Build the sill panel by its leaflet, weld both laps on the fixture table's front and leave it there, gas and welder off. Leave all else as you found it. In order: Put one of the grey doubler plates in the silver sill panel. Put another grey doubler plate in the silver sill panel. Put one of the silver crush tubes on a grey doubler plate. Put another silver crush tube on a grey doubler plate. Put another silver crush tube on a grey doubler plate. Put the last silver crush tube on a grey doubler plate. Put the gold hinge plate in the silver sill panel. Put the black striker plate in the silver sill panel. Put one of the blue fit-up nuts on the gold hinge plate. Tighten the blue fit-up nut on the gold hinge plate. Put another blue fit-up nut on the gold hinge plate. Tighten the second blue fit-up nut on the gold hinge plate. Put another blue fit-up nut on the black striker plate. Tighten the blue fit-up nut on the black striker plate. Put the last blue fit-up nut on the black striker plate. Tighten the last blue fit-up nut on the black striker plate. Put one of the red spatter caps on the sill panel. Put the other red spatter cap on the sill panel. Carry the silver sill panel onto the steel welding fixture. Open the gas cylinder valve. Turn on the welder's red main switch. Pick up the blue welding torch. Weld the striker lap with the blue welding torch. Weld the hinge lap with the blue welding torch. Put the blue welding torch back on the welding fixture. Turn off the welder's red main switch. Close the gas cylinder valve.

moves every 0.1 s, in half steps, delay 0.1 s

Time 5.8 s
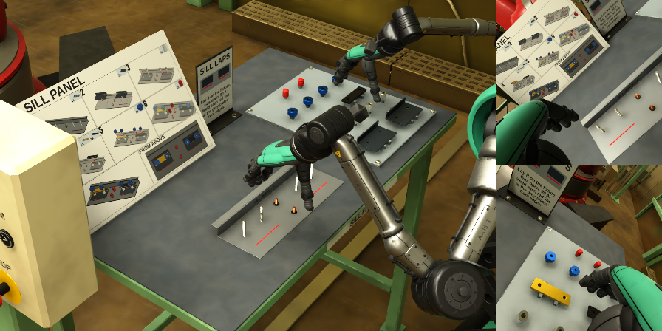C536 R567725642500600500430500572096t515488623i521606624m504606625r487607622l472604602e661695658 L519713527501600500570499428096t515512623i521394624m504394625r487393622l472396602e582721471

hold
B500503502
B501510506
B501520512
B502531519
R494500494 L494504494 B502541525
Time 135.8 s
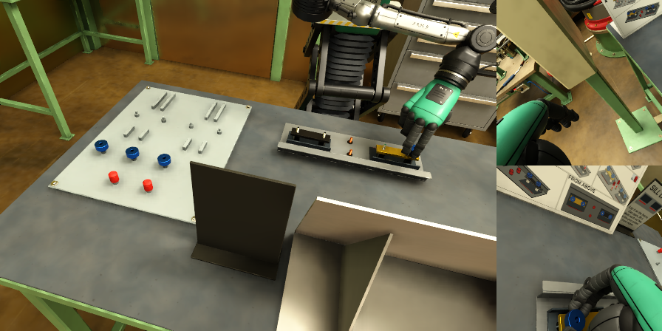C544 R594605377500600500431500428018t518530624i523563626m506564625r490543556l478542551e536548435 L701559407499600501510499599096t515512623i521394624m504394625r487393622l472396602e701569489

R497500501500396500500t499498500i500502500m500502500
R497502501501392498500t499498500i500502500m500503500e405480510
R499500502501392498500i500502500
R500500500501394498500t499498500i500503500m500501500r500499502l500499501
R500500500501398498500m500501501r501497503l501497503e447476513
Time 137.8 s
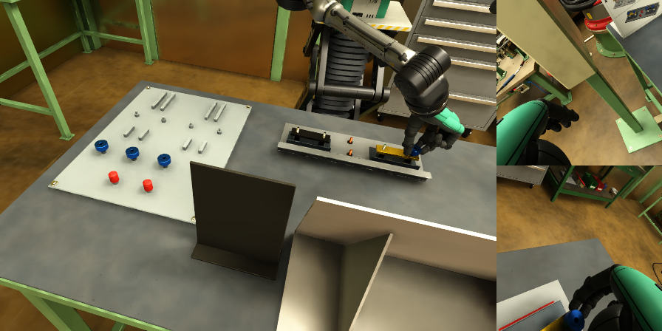C544 R594605377500600500597500526019t515529624i523563625m506562624r490540564l479539557e525542434 L701559407499600501510499599096t515512623i521394624m504394625r487393622l472396602e701568489

R500498500498592499500t501510498m500497499r500500497l500500498
R502498501498586499500t502512497i499495499m500496499r500500497l500500498
R502500501500582500500t502514496i499494498m500495498r500500497l500500498
R500500500501580498500t503514496l500501498e480480502
R499500502500582500500r500501498l500501498
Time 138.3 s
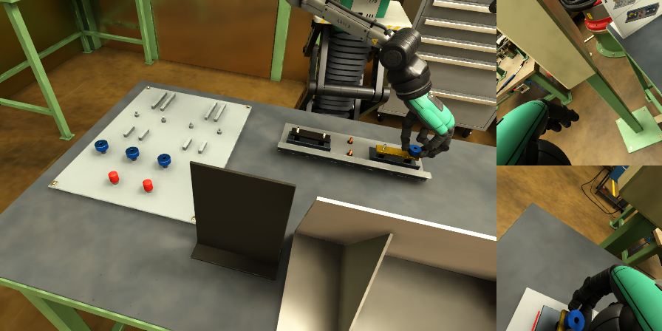C544 R594605377499600500587500452018t514529624i524562625m506562624r490540559l479540554e508536437 L701559407499600501510499599096t515512623i521394624m504394625r487393622l472396602e701568490

R500500500500586500500l500501498
R502498501500592500500
R502498501500600500500r499501499l500501499
R503498499499606502500e563522485
R503498499501608503500
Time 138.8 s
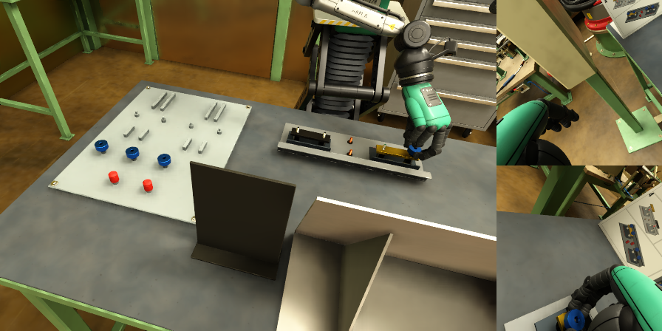C544 R594605377501600500531500405018t514530624i524563625m507563624r490541557l478541551e510539436 L701559407499600501510499599096t515512623i521394624m504394625r487393622l472396602e701569489

R501498498501608503500t504513496i498493498r500501499
R500498500501608503500e600520489
R500498500501606503500
R502498501501588503500
R501498503501564503500
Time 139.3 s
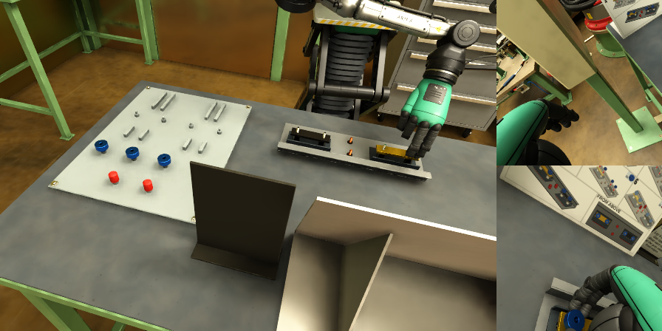C544 R594605377501600500443501418018t515529624i523563625m507562624r490543556l478542551e531544434 L701558407499600501510499599096t515512623i521394624m504394625r487393622l472396602e701568489

R499498502501534503500
R499498502501514503500
hold
Rt504511498i499494499m499496499
Rt504508498i500495499m499497499
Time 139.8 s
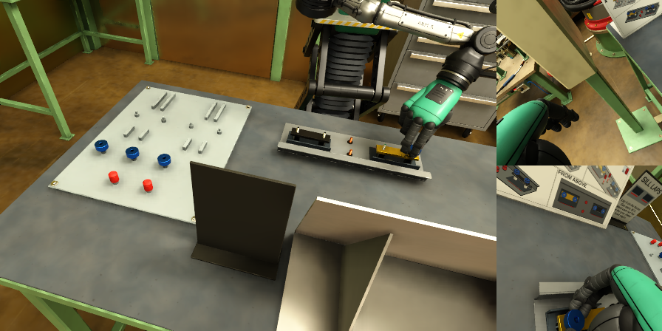C544 R594605377500600500422500438018t515530624i523563625m507563624r490543556l478542551e540546434 L701559407499600501510499599096t515512623i521394624m504394625r487393622l472396602e701568489

R500498500500492500500t502505499i500497499m500498499
R500500500500472500500t499501500i500499500m501500500
R500500500500446500500t499499500i499500500m501501500e446486495
R500500500500418500500t499499500i499501500m500502500
R500500500501402498500t499498499i500502499m500502499
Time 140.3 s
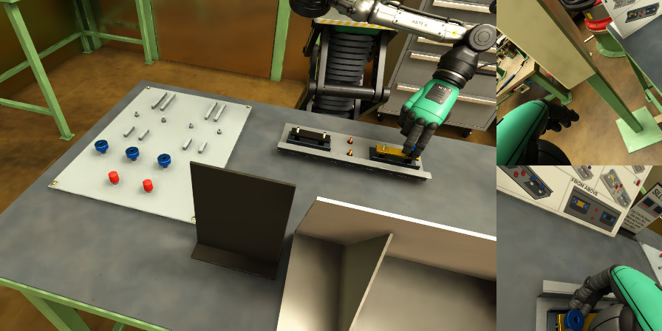C544 R594605377500600499435499424021t516528625i523564626m506564625r490543556l478542551e535545434 L701559407499600501510499599096t515512623i521394624m504394625r487393622l472396602e701568489

R500500500503394499500t500497499i500503499m500502499e404480508
R498500499500394500500i500502500m500502500
R498498499500394500500m500502501r500498502l500499501e423476513
R497500501501396498500t500499501i500501501m500502501r500498506l500499503
R498498499501400498500r500500505l500499503e455470509
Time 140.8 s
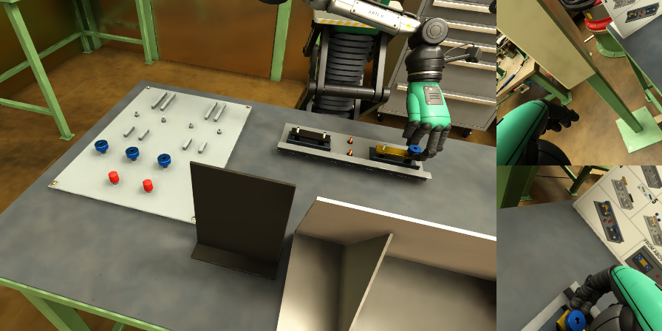C544 R594605377499600500517500402027t516525624i523567625m506567624r490542557l478542551e513539436 L701559407499600501510499599096t515512623i521394624m504394625r487393622l472396602e701569489

R497500501501406498500i501501500r500500503l501498505e473466502
R499498497501414498500r500500502l501499503
R499500497501420498500r500500502l500500503
R499498497501422498500r500500502l500500502
R500498500501422498500r500500502
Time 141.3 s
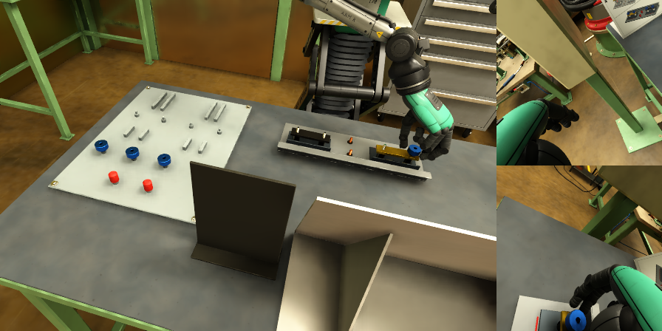C544 R594605377499600500582501443029t515525625i524568625m506568625r490541563l478540557e508534436 L701559407499600501510499599096t515512623i521394624m504394625r487393622l472396602e701569489

R502500501501418498500t500502500i500499500r500499503l501499502
R500500500501410498500t500506500i500495500m500496500
R500500500501402498500
R502500501501412498500t500505500i500495500m500496500
R502498501500434500500t500503499i499499500m500501500
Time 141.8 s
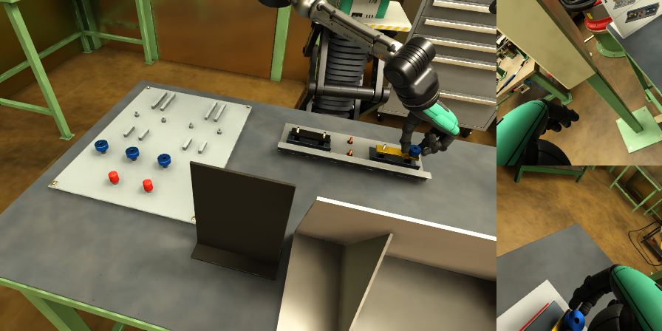C544 R594605377500600500599500514022t516528625i524565625m506565625r490540566l479539560e520542434 L701558407499600501510499599096t515512623i521394624m504394625r487393622l472396602e701569489

R502500501499476502500t500508497i499498499m500499499r500500498l500501498e537490494
R500500500499518502500t500514495i499496498m500496498r500500497l501500497
R500500500499560502500t500515495r500500497l501500497
R500498500499588502500t500513497i500496499r500500497l501500497e400492517
R500498500500596500500t500509498i500498499m499497499r500500497
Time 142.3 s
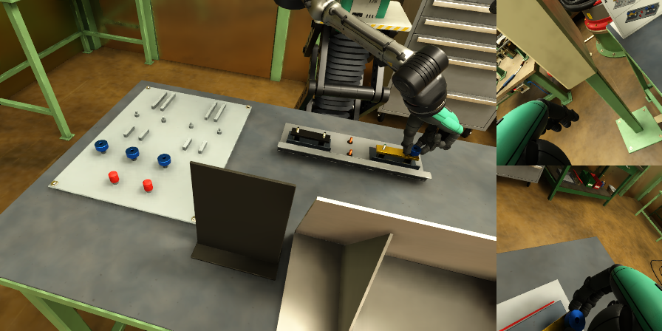C544 R594605377500600500597500523018t516530624i523562624m507564624r490540563l479539557e524542434 L701559407499600501510499599096t515512623i521394624m504394625r487393622l472396602e701569489

R502498501498590499500t500510498i499497499r500500497l500500498
R503498499498584499500t501511497i499495499m500495499r500500497l500500498
R503498499500578500500t501513496m500495498l500500498
R500498500501576498500t502514496r500501497l500501498e484486502
R500500500500578500500e494510504
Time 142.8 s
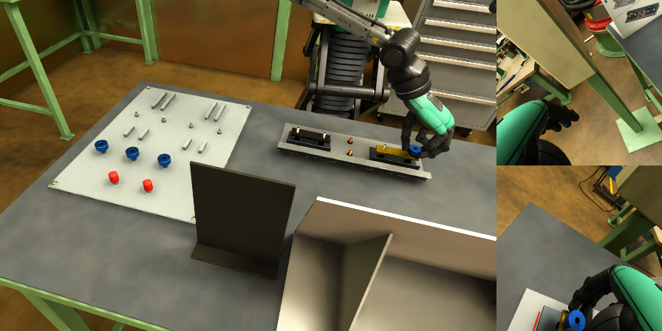C544 R594605377499600500587500450018t516530624i524562625m506564624r490540559l479539553e508535436 L701559407499600501510499599096t515512623i521394624m504394625r487393622l472396602e701568490

R500500500500584500500t502513496l500501499
R501498498500592500500m500494498r499501499l500501499
R501498498500600500500
R501498498499604502500e560522486
R501498498499608502500t503513496r500502499l500501499
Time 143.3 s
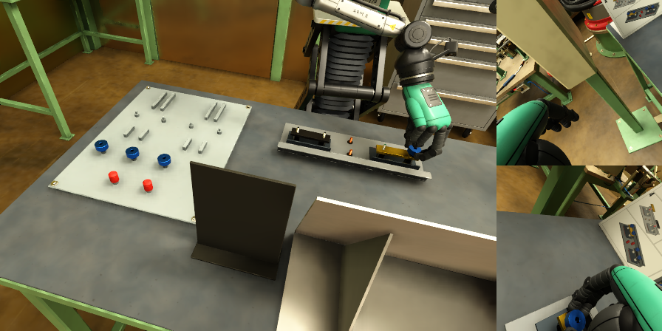C544 R594605377501600500531500405018t516531624i524562625m506564624r490541557l478541551e510539436 L701558407499600501510499599096t515512623i521394624m504394625r487393622l472396602e701568489

R500498500501610503500
R498498499501610503500e598520489
R500498500501606503500
R499498502501586503500
R499498502502562501500
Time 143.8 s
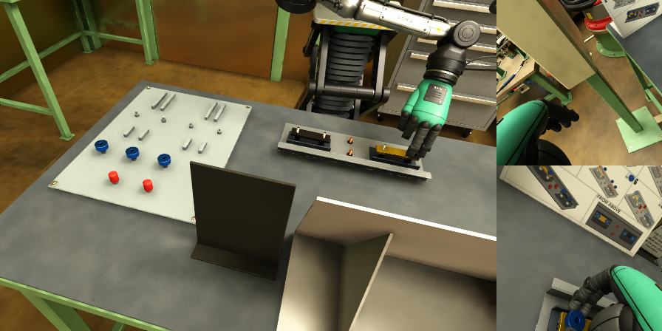C544 R594605377501600499443500418018t516530624i524562625m506564624r490543556l478542550e531544434 L701559407499600501510499599096t515512623i521394624m504394625r487393622l472396602e701569489

R499498502502536501500
hold
hold
R499498502501480503500t502510497m500495498
R499498502502456501500t500504499i500498499m500498499e457488495
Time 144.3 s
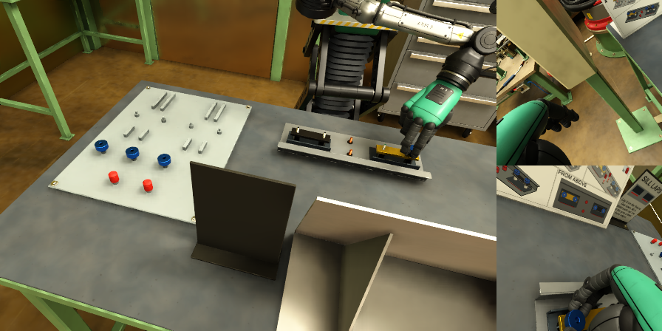C544 R594605377501600499422500438018t517531624i524562625m506564624r490543556l478542550e540546434 L701559407499600501510499599096t515512623i521394624m504394625r487393622l472396602e701569489

R497498501500426500500t499499500i500501500m500501500
R497498501500408500500t499499500m500502500
R497500501500396500500t499498500i500502500m500502500e404478506
R497500501502394501500t499498500i500502500m500503500
R498500499500392500500t499498500i500502500
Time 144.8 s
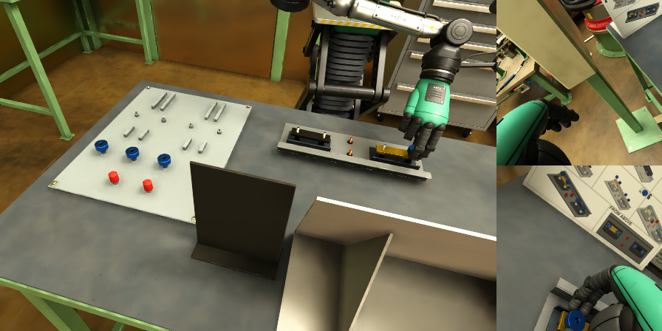C544 R594605377500600500473500404022t517528624i524564625m506566624r490543556l478542550e523542434 L701559407499600501510499599096t515512623i521394624m504394625r487393622l472396602e701569489

R499502502501394498500m500501500e429478514
R498500499501398498500t499498500i500502500r500499502l500499501
R498500499501404498500i500502500r500498506l501498505e468466504
R498500499501410498500i500502500m500501501r500499504l500498504
R499498497501418498500t499499500r500497504l501499506
